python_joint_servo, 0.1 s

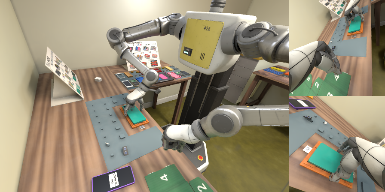R joints 72 33 -115 127 19 -87 133, 468 -36 29, -1 0 -100, 100 -5 -1, 59, tips 10 -1 133, 17 100 136, 7 48 71, -11 45 64. L joints 42 87 -80 133 40 -25 29, 466 289 93, 1 0 -100, -64 77 -1, 0, tips 19 -44 122, 20 -58 123, 7 -48 73, -11 -45 65. Torso joints 734. Base. Camera 744 495 528, -45 -71 -54, -86 50 7
right.servo_j([1.256, 0.572, -2.009, 2.208, 0.329, -1.511, 2.313])
right.gripper.move(0.059)
right.move_thumb(0.010, -0.001, 0.133)
right.move_index(0.017, 0.100, 0.136)
right.move_middle(0.007, 0.048, 0.071)
right.move_ring(-0.011, 0.045, 0.064)
left.servo_j([0.727, 1.510, -1.398, 2.323, 0.702, -0.443, 0.509])
left.gripper.move(0.000)
left.move_thumb(0.019, -0.044, 0.122)
left.move_index(0.020, -0.058, 0.123)
left.move_middle(0.007, -0.048, 0.073)
left.move_ring(-0.011, -0.045, 0.065)
torso.move(0.734)
base.move(0.000, 0.000, 0.000)

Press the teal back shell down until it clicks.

right.gripper.move(0.058)
right.move_thumb(0.010, 0.001, 0.133)
right.move_index(0.017, 0.101, 0.136)
right.move_middle(0.007, 0.047, 0.077)
right.move_ring(-0.011, 0.044, 0.069)
left.move_thumb(0.019, -0.046, 0.121)
left.move_index(0.020, -0.055, 0.122)
